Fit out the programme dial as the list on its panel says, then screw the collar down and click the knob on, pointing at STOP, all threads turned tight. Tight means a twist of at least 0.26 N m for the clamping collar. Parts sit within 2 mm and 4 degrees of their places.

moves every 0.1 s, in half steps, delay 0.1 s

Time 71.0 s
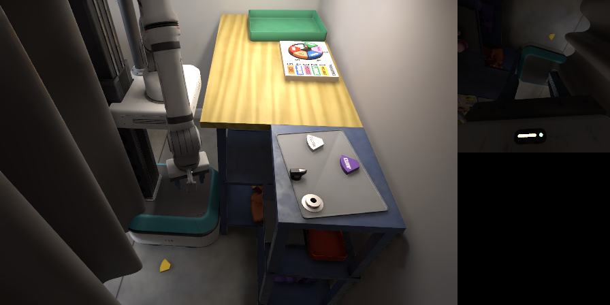C546 R468675383494597522404501471061e458538417

R411598487504520502500
R415600486504518502500
R419602488504518502500
R421604490504516502500
R423608496504516502500
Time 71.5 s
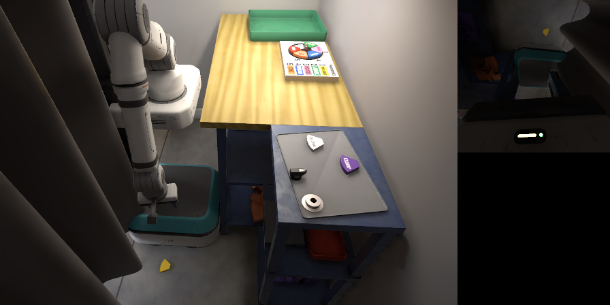C546 R445701379497596527401501489061e445558398

R426610502504516502500
R431610515504514502500
R434610527502512500500
R437610539502512500500
R441608545502510502500
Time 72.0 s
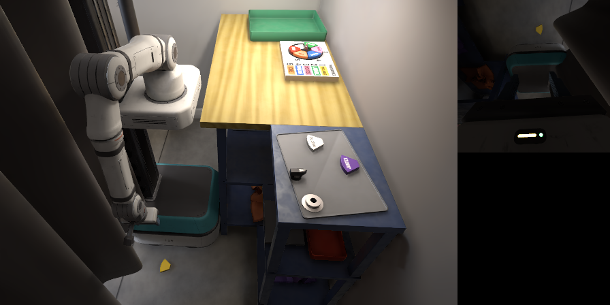C546 R426730382501595532400500502061e428584386

R449600546502508502500
R459588543502508500500
R468566534502506500500
R480544526500504500500
R491522513
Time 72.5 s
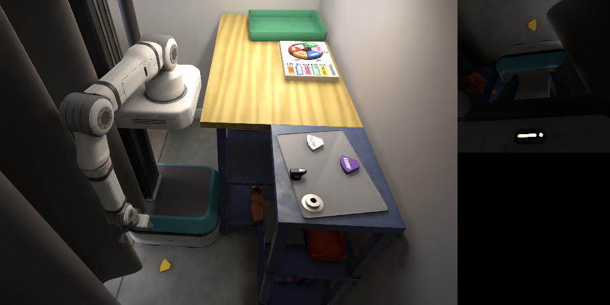C546 R414755393504594534401501510061e414607384

hold
R500500498500500502500
hold
hold
R518506505500506500500
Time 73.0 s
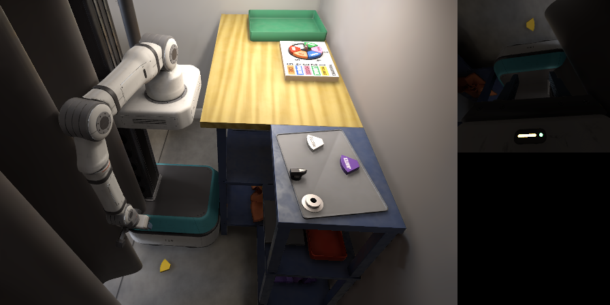C546 R413758395504594534401500511061e413610384

R535514507500512500500
R535516509500512500500
R525510506500508500500
R514504505
R506502502500502500500
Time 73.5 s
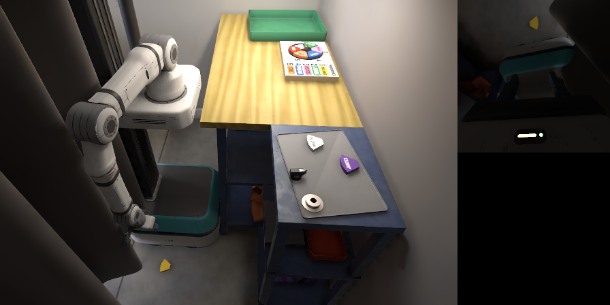C546 R419760396506594534402500518061e417612383

hold
hold
hold
R500502500
R500508500e500510500
R500516500e500516500
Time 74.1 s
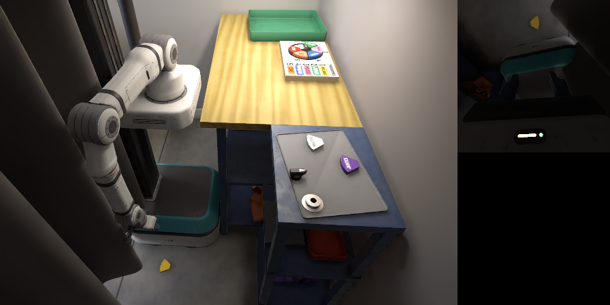C546 R420761397506594534402500519061e417612383

R500522500e500524500
R500528500e500528500
R500534500e498534502
R500540500e498542500
R500548500e498548500
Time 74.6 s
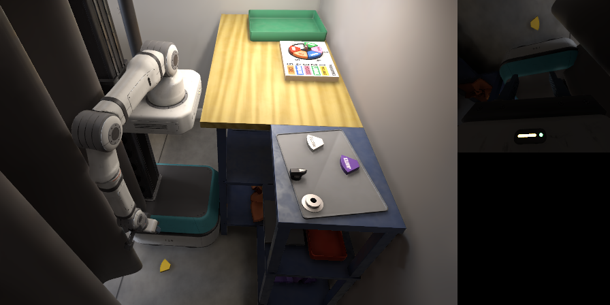C546 R420768396506594534402500519061e417619383

R500552500e498554500
R500552500e498552500
R500546500e498548500
R500546500e500546500
R500546500e500548500
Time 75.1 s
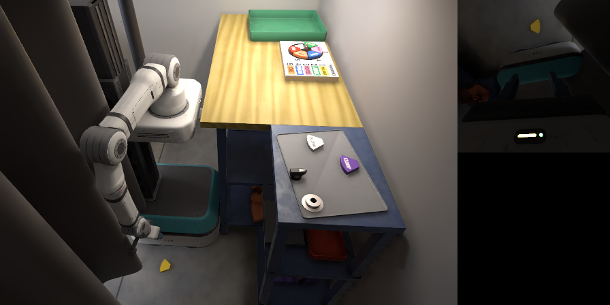C546 R419781397506594534402500519061e417632383

R500540500e500540500
R500532500e498532500
R500538500e498538500
R500544500e500546500
R500540500e500540500
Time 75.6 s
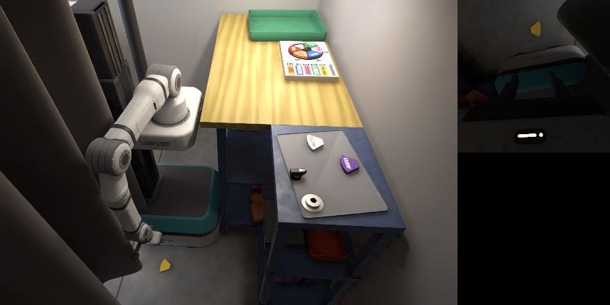C546 R419792397506594534402500519061e417643383

R500532500e498534500
R500538500e500538500
R500542500e500542500
R502542500e500542500
R500538500e498538500
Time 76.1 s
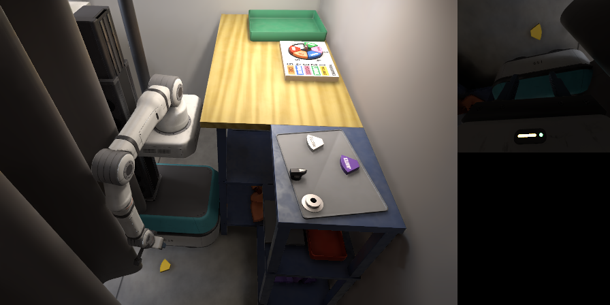C546 R419802397506594534402500519061e417654383

R500542500e498544500
R500546500e498548500
R500548500e500550500
R500542500e500542500
R500538500e500538500
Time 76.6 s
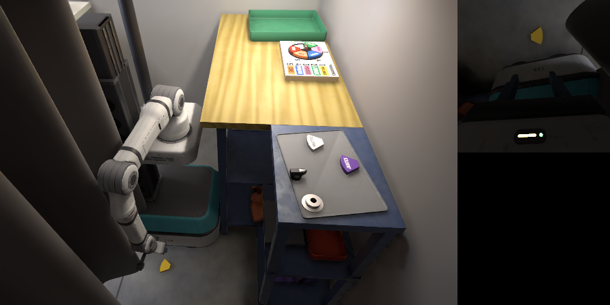C546 R419814397506594534402500519061e417666383

R500534500e498536500
R500540500e498540500
R500544500e500546500
R500540500e500540500
R500532500e498534500
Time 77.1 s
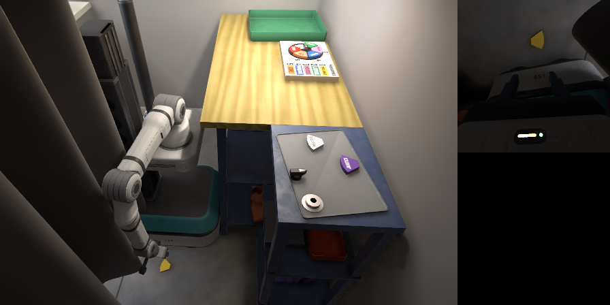C546 R419825397506594534402500519061e417676383

R500536500e500536500
R500542500e500542500
R500544500e500544500
R500540500e500540500
R500538500e500538500
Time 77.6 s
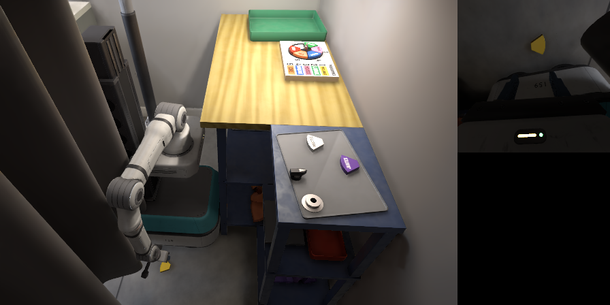C546 R419835397506594534402500519061e417687383

R500538500e500538500
R500538500e500538500
R500538500e500538500
R500538500e500538500
R502538500e500538500
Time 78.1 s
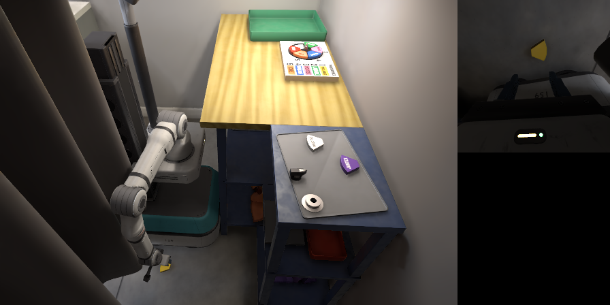C546 R419845397506594534402500519061e417697383

R500538500e500538500
R500538500e498538500
R500536500e498538500
R500532500e498532500
R500528498e498530500
